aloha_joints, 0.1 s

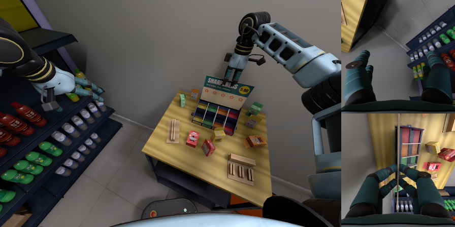R joints 97 43 -84 63 -90 103 48, 574 -330 239, -2 1 -100, -88 48 2, 0, tips 19 -7 131, 19 7 132, -19 6 131, -19 -8 131. L joints 82 65 -55 120 83 -105 -28, 461 270 292, 34 3 -94, -20 98 -4, 112, tips 19 66 131, 19 -66 131, -19 -66 131, -19 66 131. Torso joints 729. Base. Camera 131 -8 574, 64 -7 -77, -10 -99 0
[1.432, 1.135, -0.962, 2.090, 1.454, -1.829, -0.490, 1.00, 0.019, 0.066, 0.131, 0.019, -0.066, 0.131, -0.019, -0.066, 0.131, -0.019, 0.066, 0.131, 1.696, 0.758, -1.465, 1.093, -1.562, 1.798, 0.840, 0.00, 0.019, -0.007, 0.131, 0.019, 0.007, 0.132, -0.019, 0.006, 0.131, -0.019, -0.008, 0.131, 0.729, 0.000, 0.000, 0.000]

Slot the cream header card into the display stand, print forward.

[1.432, 1.135, -0.962, 2.090, 1.454, -1.829, -0.490, 1.00, 0.019, 0.066, 0.131, 0.019, -0.066, 0.131, -0.019, -0.066, 0.131, -0.019, 0.066, 0.131, 1.684, 0.762, -1.467, 1.100, -1.564, 1.784, 0.842, 0.00, 0.019, 0.001, 0.128, 0.019, -0.007, 0.125, -0.019, -0.007, 0.125, -0.019, 0.002, 0.126, 0.729, 0.000, 0.000, 0.000]
